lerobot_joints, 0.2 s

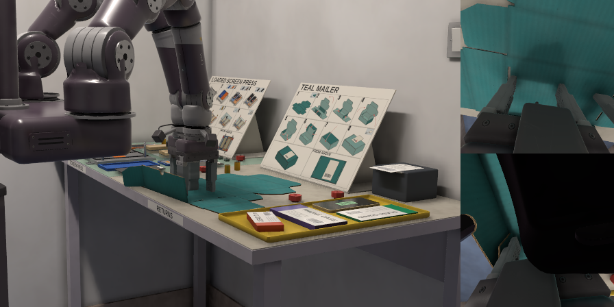R joints -31 45 20 96 -1 19 -58, 399 17 24, 1 0 -100, 100 1 1, 69. L joints -8 38 33 91 0 17 9, 431 133 15, 0 0 -100, 1 -100 0, 75. Torso joints 722. Base. Camera -415 -1303 352, 56 81 -15, 82 -57 1
{"right_j1.pos": -31.5, "right_j2.pos": 45.4, "right_j3.pos": 19.7, "right_j4.pos": 95.5, "right_j5.pos": -0.7, "right_j6.pos": 18.9, "right_j7.pos": -58.4, "right_grip.pos": 73, "left_j1.pos": -8.5, "left_j2.pos": 38.3, "left_j3.pos": 33.5, "left_j4.pos": 91.0, "left_j5.pos": 0.2, "left_j6.pos": 17.0, "left_j7.pos": 8.8, "left_grip.pos": 80, "t1.pos": 721.9, "forward.pos": 0.0, "left.pos": 0.0, "turn_left.pos": 0.0}

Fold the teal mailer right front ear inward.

{"right_j1.pos": -31.6, "right_j2.pos": 45.5, "right_j3.pos": 19.6, "right_j4.pos": 95.4, "right_j5.pos": -0.1, "right_j6.pos": 19.1, "right_j7.pos": -58.6, "right_grip.pos": 74, "left_j1.pos": -8.4, "left_j2.pos": 39.7, "left_j3.pos": 33.9, "left_j4.pos": 90.3, "left_j5.pos": 0.7, "left_j6.pos": 16.4, "left_j7.pos": 8.3, "left_grip.pos": 80, "t1.pos": 721.0, "forward.pos": -0.2, "left.pos": 0.0, "turn_left.pos": 0.0}
